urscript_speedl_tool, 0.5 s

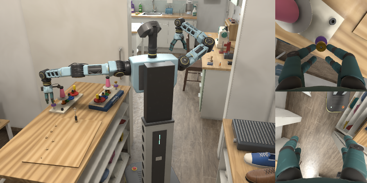R 342 582 2051, 0 100 0, -97 0 -23, 112, tips 19 -66 131, 19 66 131, -19 66 131, -19 -66 131. L -679 883 1679, -1 100 0, 29 0 -96, 24, tips 19 21 131, 19 -20 131, -19 -20 130, -19 19 130. Base. Camera 979, 0 43 90, 100 1 0

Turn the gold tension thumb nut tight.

speedl(in_tool([0.000, 0.000, 0.000, 0.00, 0.00, 0.00]), a=5) # right
rq_move(0) # right
set_thumb([0.000, 0.000, 0.000]) # right
set_index([0.000, 0.000, 0.000]) # right
set_middle([0.000, 0.000, 0.000]) # right
set_ring([0.000, 0.000, 0.000]) # right
speedl(in_tool([0.001, -0.001, 0.001, 0.00, 0.01, 0.08]), a=5) # left
rq_move(242) # left
set_thumb([0.000, -0.020, -0.005]) # left
set_index([0.000, 0.029, -0.009]) # left
set_middle([0.000, 0.027, -0.007]) # left
set_ring([0.000, -0.027, -0.007]) # left
set_base([0.000, 0.000, 0.000])
